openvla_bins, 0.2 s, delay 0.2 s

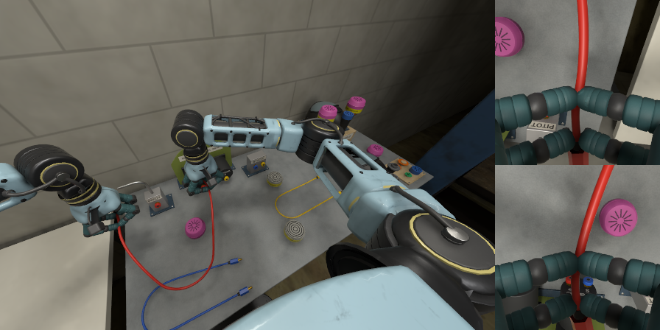R -130 72 528, 0 68 73, -82 42 -39, 0, tips 19 -7 108, 19 7 108, -19 9 109, -19 -8 109. L -344 155 449, -1 69 73, -81 43 -41, 0, tips 19 6 108, 19 -7 108, -19 -9 109, -19 9 109. Base. Camera 669, 0 -69 -73

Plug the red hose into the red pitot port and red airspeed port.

123 153 162 128 136 137 0 128 132 124 128 124 121 128 124 122 128 132 122 131 149 165 130 133 135 0 128 125 125 128 132 123 128 132 122 128 125 122 128 128 128
